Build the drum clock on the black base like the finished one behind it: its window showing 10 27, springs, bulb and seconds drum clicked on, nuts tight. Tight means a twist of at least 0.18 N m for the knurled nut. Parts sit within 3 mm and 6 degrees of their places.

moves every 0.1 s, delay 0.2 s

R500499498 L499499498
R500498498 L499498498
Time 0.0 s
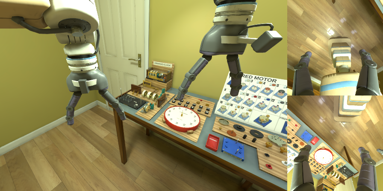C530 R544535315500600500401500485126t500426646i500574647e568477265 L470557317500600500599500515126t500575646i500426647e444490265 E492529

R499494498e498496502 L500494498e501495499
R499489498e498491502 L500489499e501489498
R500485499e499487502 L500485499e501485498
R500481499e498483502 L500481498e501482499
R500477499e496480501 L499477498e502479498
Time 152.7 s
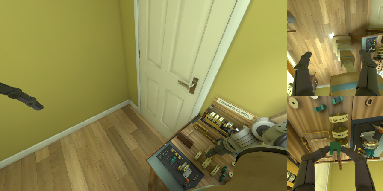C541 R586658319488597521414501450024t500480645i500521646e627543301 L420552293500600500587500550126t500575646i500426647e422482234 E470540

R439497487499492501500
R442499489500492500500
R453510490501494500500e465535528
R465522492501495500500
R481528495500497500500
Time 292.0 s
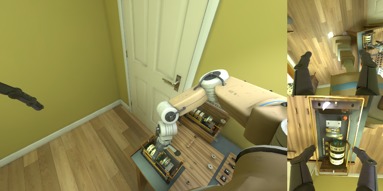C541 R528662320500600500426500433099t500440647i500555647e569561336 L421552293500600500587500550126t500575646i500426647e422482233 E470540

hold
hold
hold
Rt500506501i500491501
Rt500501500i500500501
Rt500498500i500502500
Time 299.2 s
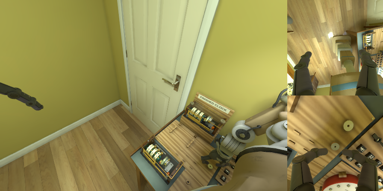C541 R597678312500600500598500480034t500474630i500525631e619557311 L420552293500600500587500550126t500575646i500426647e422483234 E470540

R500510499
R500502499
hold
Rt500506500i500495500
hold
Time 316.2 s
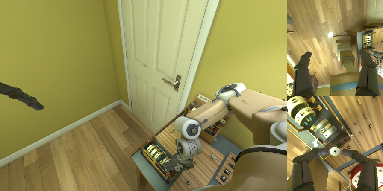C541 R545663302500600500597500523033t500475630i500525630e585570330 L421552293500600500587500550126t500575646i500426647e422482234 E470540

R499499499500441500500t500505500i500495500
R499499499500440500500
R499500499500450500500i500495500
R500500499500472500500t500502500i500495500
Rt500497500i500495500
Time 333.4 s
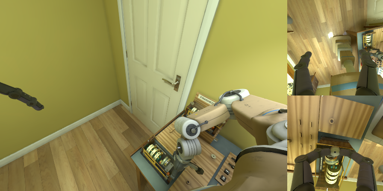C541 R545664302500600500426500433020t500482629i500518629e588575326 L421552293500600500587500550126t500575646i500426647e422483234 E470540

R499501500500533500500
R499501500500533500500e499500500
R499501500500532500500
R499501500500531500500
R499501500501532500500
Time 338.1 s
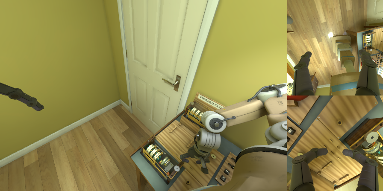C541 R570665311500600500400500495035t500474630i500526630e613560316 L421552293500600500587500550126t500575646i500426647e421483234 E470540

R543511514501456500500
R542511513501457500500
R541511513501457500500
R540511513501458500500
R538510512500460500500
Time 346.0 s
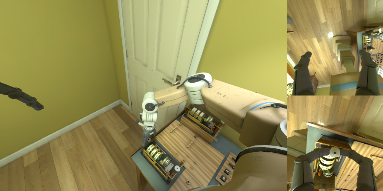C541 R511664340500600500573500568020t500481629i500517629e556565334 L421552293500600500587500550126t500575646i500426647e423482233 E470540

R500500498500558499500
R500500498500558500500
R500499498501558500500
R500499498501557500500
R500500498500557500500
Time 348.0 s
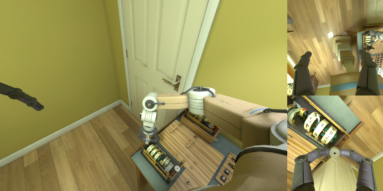C541 R511665340500600500408500539019t500481629i500517629e558574331 L421552293500600500587500550126t500575646i500426647e422483234 E470540

R501499499500558501500t500506497i500490496
R501499499500559500500t500502499i500496499
R501500499500553500500t500499500i500501500e499506497
R501500499500534500500t500497500i500503500
Rt500495501i500504500
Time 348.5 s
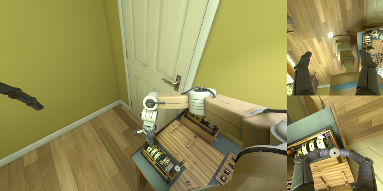C541 R511664340500600500489500599021t500480629i500517630e559576330 L421552293500600500587500550126t500575646i500426647e423482234 E470540

R500499499500502500500t500495500i500506500
Ri500505501
Rt500499500i500503501
R500495498501482500500
R500491497501458500500
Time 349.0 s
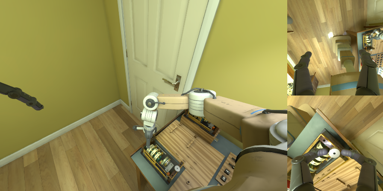C541 R511665340500600500510500600033t500474629i500524630e559576330 L421552293500600500587500550126t500575646i500426647e423482233 E470540

R500492498500445500500t500501500e496483508
R500495498500441500500e494482508
R500497499500440500500e494485506
R500498498500440500500
R500499498500441500500
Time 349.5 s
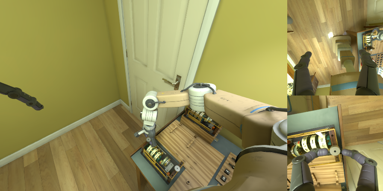C541 R511662340500600500432500574033t500475630i500524630e558569333 L421552293500600500587500550126t500575646i500426647e423482233 E470540

R500499499500442500500
R500498499500440500500
R500498499500440499500
R500498498500440499500
R500498498500441500500
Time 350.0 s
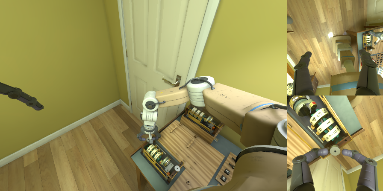C541 R511663340500600500404500473032t500475630i500524630e556564334 L421552293500600500587500550126t500575646i500426647e422482233 E470540

R500498499500441500500
R500499499500441500500e491488502
R500498499500441500500
R500498499500442500500
R500498498500442500500
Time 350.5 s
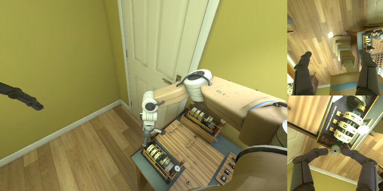C541 R511663340500600500482500402032t500475630i500524630e553558336 L421552293500600500587500550126t500575646i500426647e423482233 E470540

R500499498500441500500
R501498499500440501500e497496500
R500498499500440501500e500501500
R501499499501441500500e499502500
R500499499501441500500e497501500
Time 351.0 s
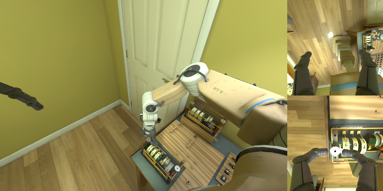C541 R511663340500600500579500439032t500475630i500524630e551555336 L421552293500600500587500550126t500575646i500426647e422483233 E470540

R500498499500441500500e499501499
R500498498500441500500e499501499
R500498498500442500500e497500499
R500499498500442500500t500502500i500498500e496500500
R500499499500440500500t500505500i500495500
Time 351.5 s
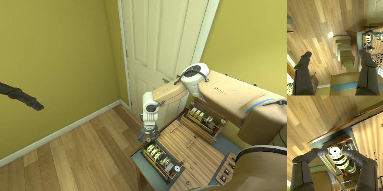C541 R511663340500600500591500542032t500475630i500524630e551555336 L421552293500600500587500550126t500575646i500426647e422482234 E470540

R501500499500440500500
R500499499500458500500i500495500
R500499498500482500500t500502500i500495500
Rt500498500i500499500
R500499499t500501499i500494497
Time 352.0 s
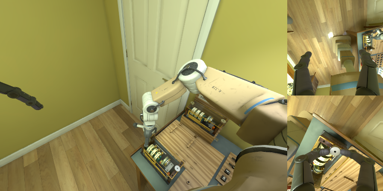C541 R511663340500600500520500598023t500480630i500520631e548551336 L421552293500600500587500550126t500575646i500426647e423482233 E470540

R500499499500502500500t500505497i500489494
R500499498500518500500t500507496i500486493
R500499498500541500500i500488494
R500499498500555500500t500508497i500486494
R500499498501559500500
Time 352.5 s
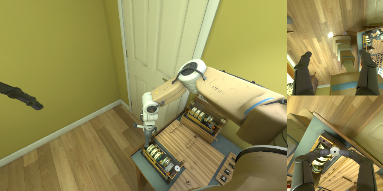C541 R511663340500600500538500593020t500480629i500517629e549553336 L421552293500600500587500550126t500575646i500426647e423482233 E470540

R499499498501561500500
R500500498500561500500
R500500498500559500500
R500500499500559500500
R499500499500560500500
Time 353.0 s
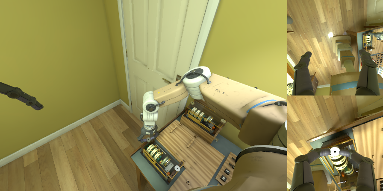C541 R511663340500600500600500510020t500481629i500518630e554560336 L421552293500600500587500550126t500575646i500426647e423482234 E470540

R500500499500560500500
R500500499500560500500
R500500499500560500500
R500500499500559500500
R500500499500561500500
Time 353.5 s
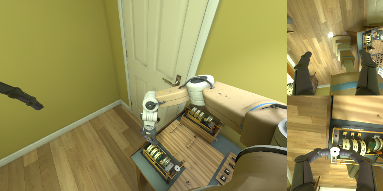C541 R511663340500600500554500416020t500481629i500518630e557567334 L421552293500600500587500550126t500575646i500426647e423482234 E470540

R500500499500560500500
R500500499500559500500
R500500499500560500500e498505497
R500500499500559500500
R500500499499560500500e497500499
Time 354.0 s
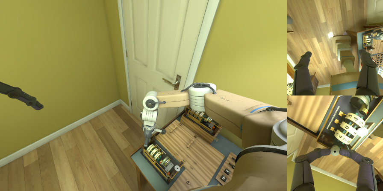C541 R511663340500600500449500414020t500481629i500518630e559572332 L421552293500600500587500550126t500575646i500426647e423482234 E470540

R501500499499559500500
R501500499500559500500e496499501
R501500499500559500500
R501500499500559500500e498500500
R501500498500559500500e497497501
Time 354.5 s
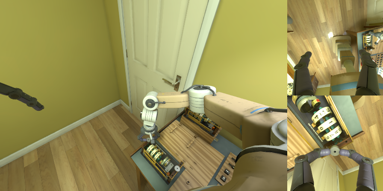C541 R511663340500600500402500519020t500481629i500517630e559572332 L421552293500600500587500550126t500575646i500426647e423482234 E470540

R500500498500560500500
R500500498500560500500t500507497i500487494
R500500498500560500500t500503499i500494498e499508496
R500500498500559500500t500499500i500501500
R500500498500543500500t500497500i500503500
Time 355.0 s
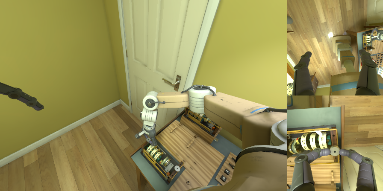C541 R511663340500600500471500596020t500481629i500517630e559574331 L421552293500600500587500550126t500575646i500426647e422482234 E470540

R501500498500519500500t500495500i500504500
Rt500494501i500506500
Rt500497500
Rt500499500i500503500
hold
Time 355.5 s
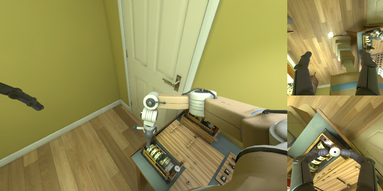C541 R511664340500600500509500600031t500475630i500523630e560576330 L421552293500600500587500550126t500575646i500426647e422482233 E470540

hold
hold
R500498498
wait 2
R500497499500476500500
R500496499500452500500
R500496499501442500500e495483508
R501498498501441500500e493481509
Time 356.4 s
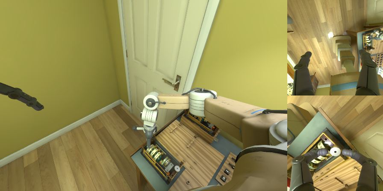C541 R511663340500600500475500597033t500475629i500525631e559574330 L421552293500600500587500550126t500575646i500426647e422482234 E470540

R501498498500441500500
R500498499500441500500
R500498499500441500500
R500498498500440500500
R500498498500442500500
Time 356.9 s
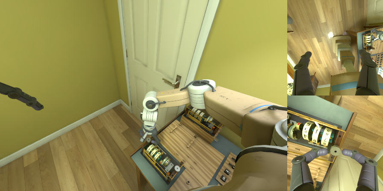C541 R511663340500600500405500531033t500475629i500525631e558567334 L421552293500600500587500550126t500575646i500426647e422482233 E470540

R500498499500441500500
R500499499500441499500
R499499499500441500500
R500498499500440500500
R501498498500440500500e491487502
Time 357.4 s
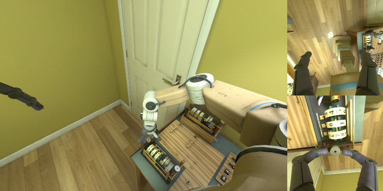C541 R511663340500600500429500430033t500475629i500525631e555562335 L421552293500600500587500550126t500575646i500426647e422482233 E470540

R500498498501441500500
R500498499501440500500
R500498499500441500500
R500498499500441500500e495495500
R500498499500440500500
